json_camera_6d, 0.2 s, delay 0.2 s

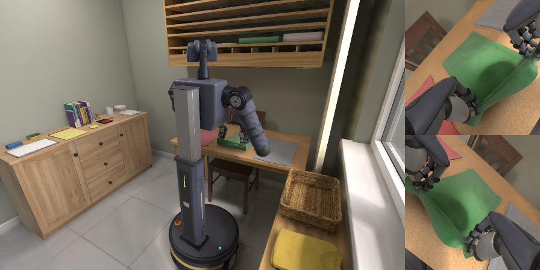R 302 64 1580, -10 97 23, 39 -17 90, 3, tips 15 33 125, 19 51 126, 4 50 126, -13 47 122, -28 49 109. L 162 25 1687, -11 98 19, -75 4 -66, 0, tips 15 -37 125, 22 -51 126, 4 -51 126, -13 -47 122, -28 -49 110. Base. Camera 788, -3 -92 -39
{"right": {"position": [0.302, 0.064, 1.580], "rotation": [-0.915, -0.178, 0.363, 0.392, -0.171, 0.904], "gripper": 0.003, "thumb": [0.015, 0.033, 0.125], "index": [0.019, 0.051, 0.126], "middle": [0.004, 0.050, 0.126], "ring": [-0.013, 0.047, 0.122], "little": [-0.028, 0.049, 0.109]}, "left": {"position": [0.162, 0.025, 1.687], "rotation": [0.654, 0.217, -0.725, -0.748, 0.043, -0.662], "gripper": 0.000, "thumb": [0.015, -0.037, 0.125], "index": [0.022, -0.051, 0.126], "middle": [0.004, -0.051, 0.126], "ring": [-0.013, -0.047, 0.122], "little": [-0.028, -0.049, 0.110]}, "base": [0.000, 0.000, 0.000]}

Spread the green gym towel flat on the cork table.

{"right": {"position": [0.320, 0.064, 1.605], "rotation": [-0.909, -0.216, 0.357, 0.367, -0.004, 0.930], "gripper": 0.000, "thumb": [0.017, 0.055, 0.117], "index": [0.019, 0.039, 0.121], "middle": [0.005, 0.044, 0.123], "ring": [-0.013, 0.047, 0.122], "little": [-0.027, 0.049, 0.109]}, "left": {"position": [0.176, 0.027, 1.708], "rotation": [0.659, 0.185, -0.729, -0.725, -0.098, -0.681], "gripper": 0.000, "thumb": [0.016, -0.053, 0.120], "index": [0.021, -0.042, 0.122], "middle": [0.005, -0.045, 0.123], "ring": [-0.013, -0.047, 0.122], "little": [-0.028, -0.049, 0.110]}, "base": [0.000, 0.000, 0.000]}
